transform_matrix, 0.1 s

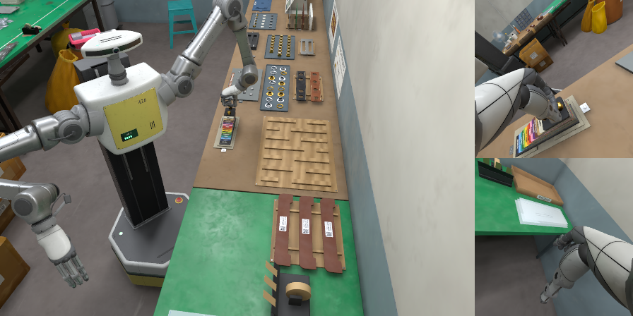R 518 -430 189, 0 0 -100, 100 0 0, 104, tips 9 -10 133, 25 112 135, 7 113 135, -11 113 131. L 35 531 86, -1 1 -100, 72 70 0, 0, tips 19 -45 120, 20 -54 120, 7 -47 72, -11 -44 63. Base. Camera 1272 -376 1139, -58 45 -68, 62 78 -2
right matrix: -0.001 1.000 -0.003 0.518 1.000 0.001 0.004 -0.430 0.004 -0.003 -1.000 0.189; gripper: 0.104; thumb: 0.009 -0.010 0.133; index: 0.025 0.112 0.135; middle: 0.007 0.113 0.135; ring: -0.011 0.113 0.131
left matrix: -0.698 0.716 -0.006 0.035 0.716 0.698 0.006 0.531 0.008 0.000 -1.000 0.086; gripper: 0.000; thumb: 0.019 -0.045 0.120; index: 0.020 -0.054 0.120; middle: 0.007 -0.047 0.072; ring: -0.011 -0.044 0.063
base: 0.000 0.000 0.000

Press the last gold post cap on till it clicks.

right matrix: -0.001 1.000 -0.002 0.518 1.000 0.001 0.001 -0.429 0.001 -0.002 -1.000 0.190
left matrix: -0.697 0.717 0.000 0.036 0.717 0.697 0.000 0.532 0.000 0.000 -1.000 0.077; gripper: 0.001; thumb: 0.021 -0.063 0.113; index: 0.024 -0.038 0.112; middle: 0.007 -0.047 0.069; ring: -0.011 -0.045 0.061
